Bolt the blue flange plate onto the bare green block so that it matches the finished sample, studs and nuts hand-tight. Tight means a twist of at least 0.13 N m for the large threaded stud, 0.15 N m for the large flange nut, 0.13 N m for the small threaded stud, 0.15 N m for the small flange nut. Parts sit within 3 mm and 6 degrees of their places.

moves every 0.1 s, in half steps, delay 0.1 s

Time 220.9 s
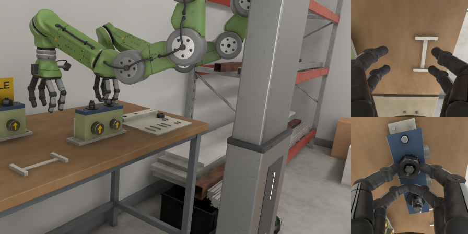C514 R430569567500600500564500423030t519477647i518523647m482505642r482493642e507522563 L396564506500600500582500443070t518543646i518457646m482457646r482543647e467525488

R499500516500614500500i500482494m500501500r500499500
R503500517500614500500t500512496i500483494
R504498517500614500500i500483495m500501500
R509498516500614500500
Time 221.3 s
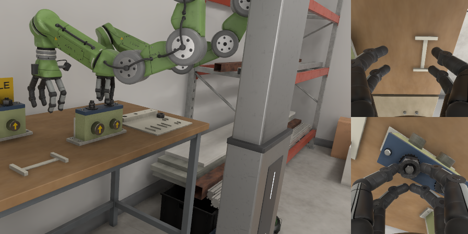C514 R430569571500600500485500401030t519477647i518523647m482506642r482491643e505524564 L396564506500600500582500443070t518543646i518457646m482457646r482543647e468525488

R511498515500614500500t500513496i500481494m500498500r500502500
R514500513500616500500t500514496i500480493m500497499r500503499
R518500510500614500500
R519500508500614500500t499513496i500481494m500499500r500501500
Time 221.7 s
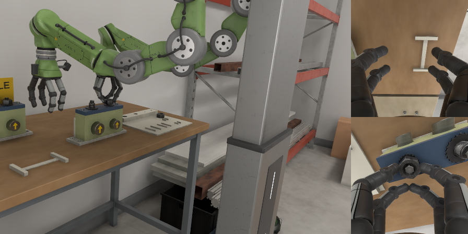C514 R431569573500600500416500445030t519477647i518523647m482506642r482492643e506527565 L396564506500600500582500443070t518543646i518457646m482457646r482543647e468525488

R520500504500614500500t499512496i500483494m500501500r500499500
R520500500500614500500t500510497i500484495m500502501r500498501
R519500498500614500500t500509497i500486496m500503501r500497501
R517500496500612500500m500503501
